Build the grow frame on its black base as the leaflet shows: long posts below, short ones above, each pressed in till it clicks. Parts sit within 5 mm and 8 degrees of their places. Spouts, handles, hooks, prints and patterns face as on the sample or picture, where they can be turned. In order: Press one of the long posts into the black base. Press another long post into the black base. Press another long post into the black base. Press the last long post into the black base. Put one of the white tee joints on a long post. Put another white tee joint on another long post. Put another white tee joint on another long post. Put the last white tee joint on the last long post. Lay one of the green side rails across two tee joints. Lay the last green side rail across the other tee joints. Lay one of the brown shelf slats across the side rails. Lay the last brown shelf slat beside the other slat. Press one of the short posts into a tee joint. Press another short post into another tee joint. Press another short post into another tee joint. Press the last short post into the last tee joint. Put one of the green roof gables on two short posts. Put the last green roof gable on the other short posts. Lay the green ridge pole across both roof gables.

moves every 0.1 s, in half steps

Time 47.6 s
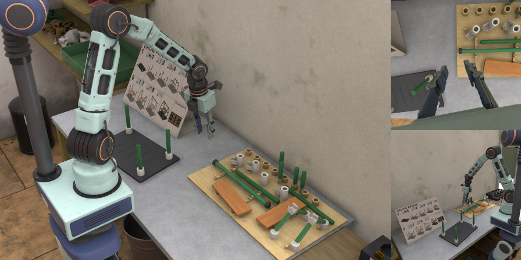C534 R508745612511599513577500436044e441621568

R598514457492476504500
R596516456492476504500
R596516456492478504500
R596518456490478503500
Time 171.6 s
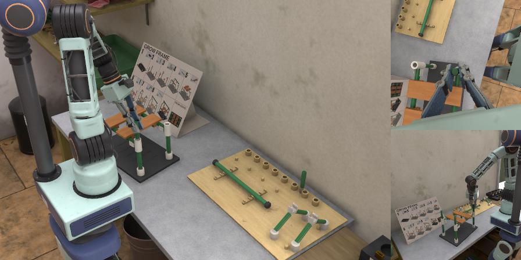C534 R444733604538591482458499409015e418614548

R499502502502500501514
hold
R500500500
hold
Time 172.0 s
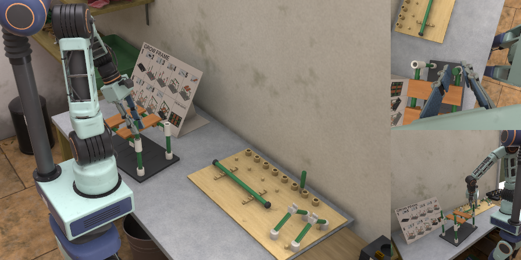C534 R444733604538591483459500409029e418614548

R501494498
R501474498
R503452500
R521450495
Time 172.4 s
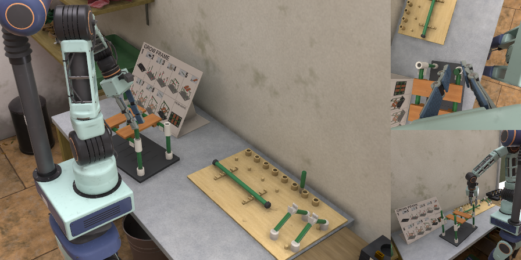C534 R445726604537591483459500409029e420613544

R546462491499498502500
R575482485499492502500
R596496481499486502505
R605506478500482503500
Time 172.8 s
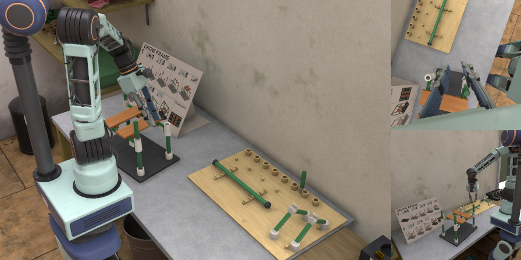C534 R462722601537592485465499406034e425613537

R606512481502478504500
R607516479502476504500
R607518479500476503500
R603520481500476503500
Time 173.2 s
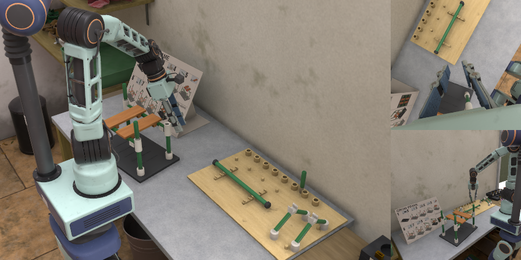C534 R485726596535593492482499402034e426613535

R605522482502474504500
R606524481502474504500
R606524481500476503500
R606524481500476503500
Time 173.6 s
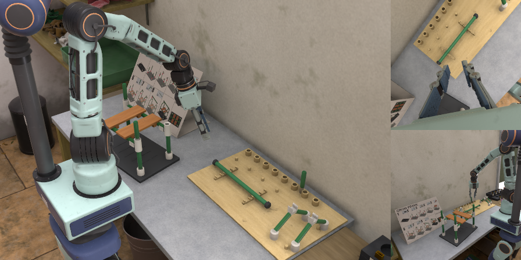C534 R508731592532595499500499400034e427613547

R607526482500476503500
R607526479500476503500
R605526482500476503500
R605528482500474503500
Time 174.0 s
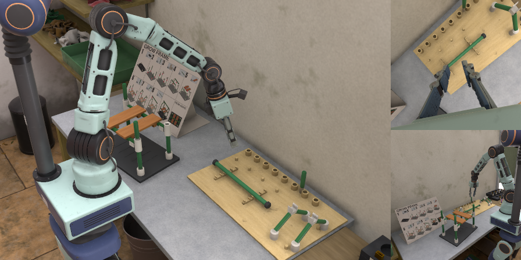C534 R531736588528596505518499402034e439619563

R605530482500474503500
R605530482500476503500
R603530481500476503500
R602530483500476503500
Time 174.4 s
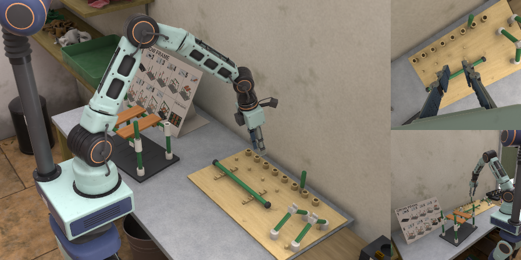C534 R554743583524597509536500407034e460628567

R603532481498476503500
R602532483498476503500
R602534483499476502500
R600536481499480502500
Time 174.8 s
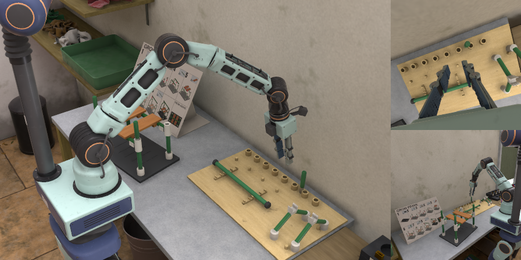C534 R576750579519598511552500415034e481642565

R600536481499484502500
R584536487500488500500
R560530489
R531518495
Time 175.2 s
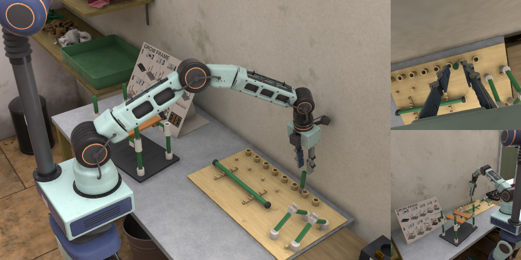C534 R592757576517598512558500419034e496661561

hold
R500498503
hold
R499504502
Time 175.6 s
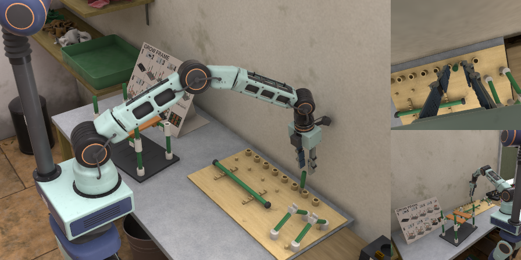C534 R593757576517598512558500418034e497661561

R498528503
R495550506
R496554505
R499540502
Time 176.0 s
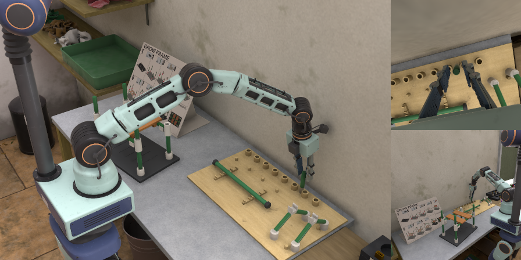C534 R592767577517598512558500418034e498664561

R500520500
R500508500
hold
R500500500500500500466
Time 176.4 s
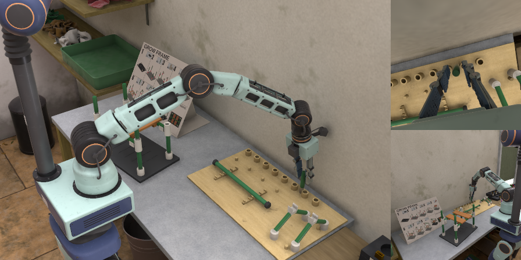C534 R592768577518598512558500418034e499666561

hold
hold
hold
hold
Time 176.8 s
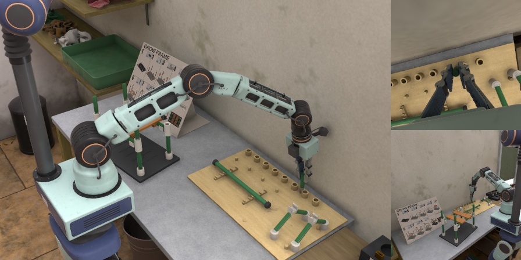C534 R592768577518598512558500418015e499666561

hold
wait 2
R493474502
R482448507
R457432518
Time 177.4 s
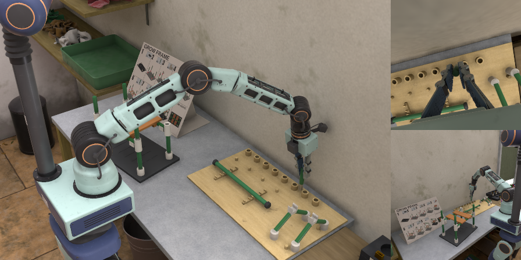C534 R590763577518598512558500418015e496661562

R433434528
R417438539
R411444541
R406450541
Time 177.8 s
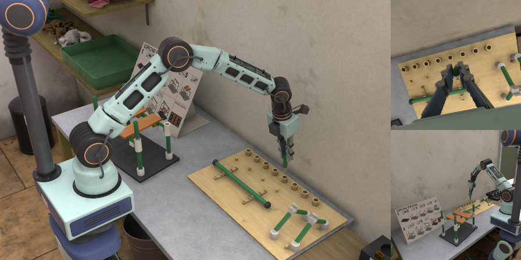C534 R574749585518597512558499418015e482643565

R406454541
R406456541e422444512
R405460542e420450508
R402462543
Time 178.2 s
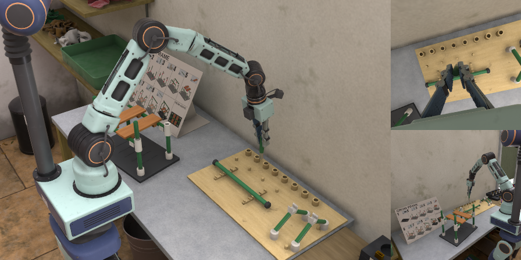C534 R553740594518598512558499418015e464630567

R402462543
R402462543
R404466544
R404468544
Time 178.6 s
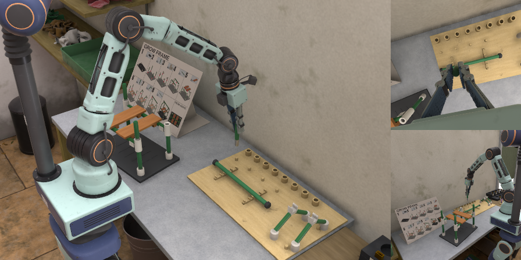C534 R532732603518598512558499418015e447621564

R402468543500500500500
R402470543
R402472543
R403476545
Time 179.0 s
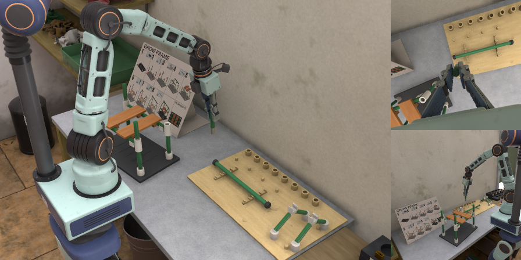C534 R510725612519597512558499418015e434616556

R403478545
R401480544
R400482546
R401490544
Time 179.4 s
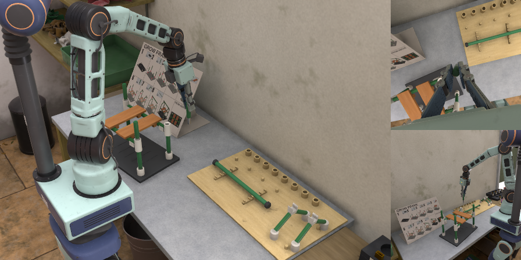C534 R488720622519598512558499418015e428614550

R404500544
R425516532
R450526521
R477520511
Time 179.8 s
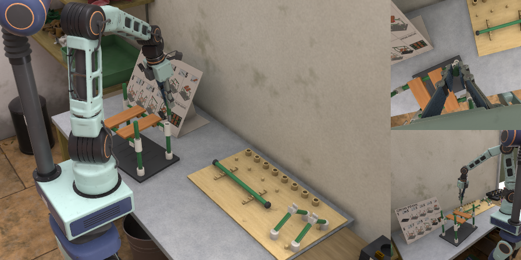C534 R471723629518598512558499418015e425614550

hold
R500500500
hold
R500502500
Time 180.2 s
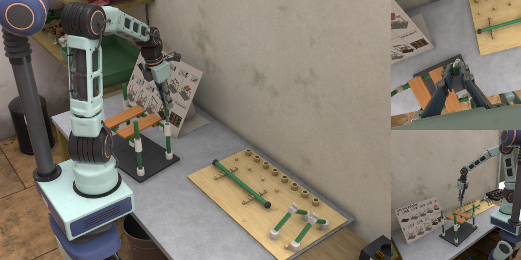C534 R470724630518598512558499418015e425614550

R499512502
R498524503
R498528503
R497530500
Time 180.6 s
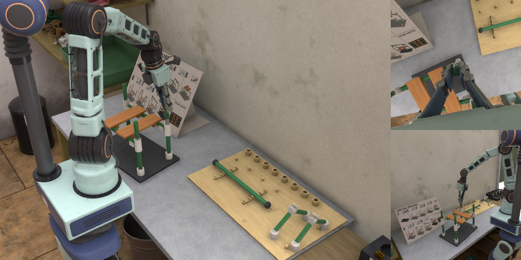C534 R470728630518598512558499418015e425614553

R500530500
R502528501
R502528501
R502530501
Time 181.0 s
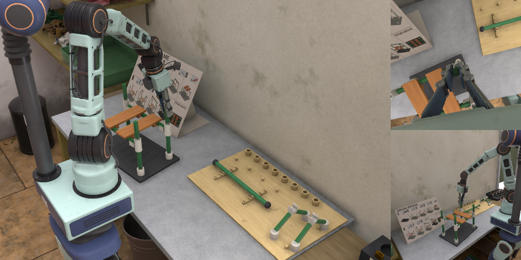C534 R470732630518598512558500418015e426615556

R502532501499500502500
hold
hold
hold
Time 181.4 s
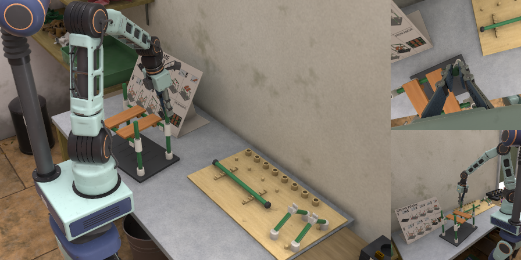C534 R470732630518598512558500418015e426615556

R500512500
R500492500
R500488500
hold
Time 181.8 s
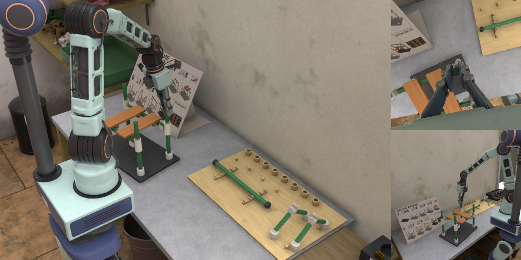C534 R470731630517598512558499418015e426615555

hold
hold
R498508499
R498518499
hold
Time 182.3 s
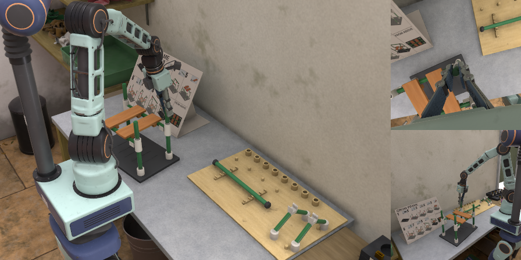C534 R470732630518598512558500418015e426615555

R500508500
R500506500
R500502500499500502514
hold
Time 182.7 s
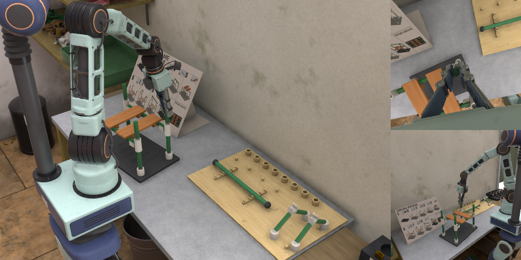C534 R470732630517598512558500418018e426615555

hold
hold
R500494500
R500470500
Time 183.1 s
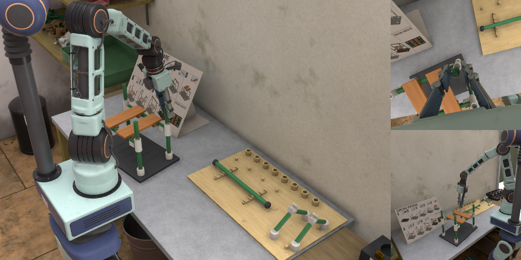C534 R470732630517598512558500418029e426615555

R501444498
R505438494
R515448486500498500500
R538468465500492500500
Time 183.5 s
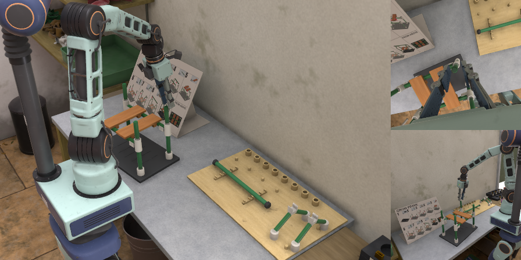C534 R472720629517598512559500419029e425614548

R561486443497486500514
R573500430498478503500
R576510429498470503500
R576518429496464502500
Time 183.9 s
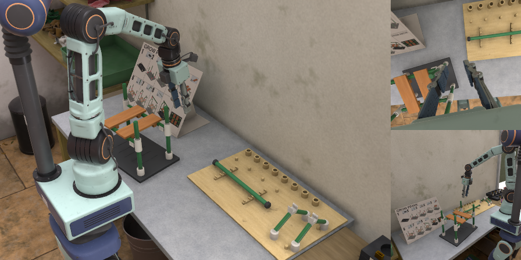C534 R486719615513598514571500429043e427613543

R576522427495462504500
R576522429495462504500
R575522431494464501500
R576524429494462501500e535510538
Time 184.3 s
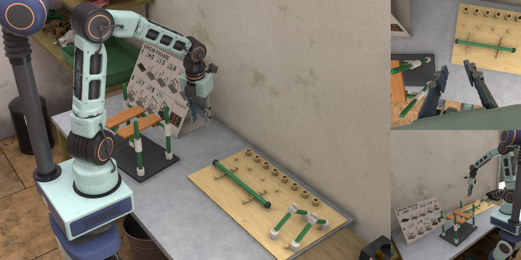C534 R503724600507599513587500451043e432614548

R576526429494462501500
R575528431494462501500
R573528430494464501500
R575530428494462501500
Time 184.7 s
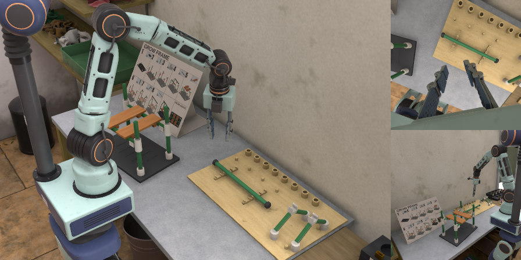C534 R520730584502599511597501477043e444618556

R576530429496462499500
R575530431494464498500
R573530430494462498500
R574532433494462498500
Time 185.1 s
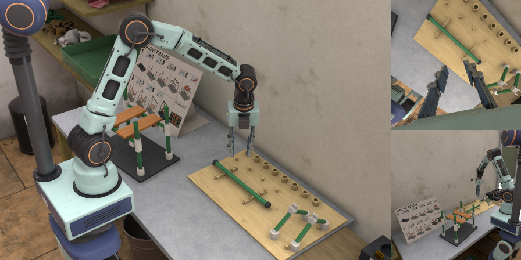C534 R536737569499600508600501506043e460625558

R575532431494464498500
R575532431495464496500e569542493
R575534431495464496500
R575536431495462496500
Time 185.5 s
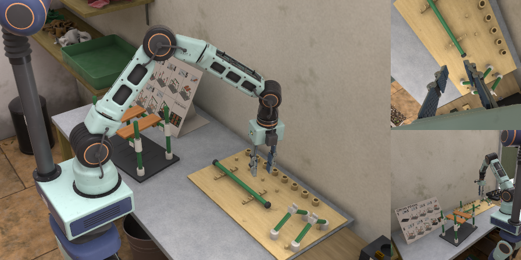C534 R553744554498600504594501533043e476634557

R574536433495464496500
R572536431495468496500
R571538433497474498500
R559536446500484497500
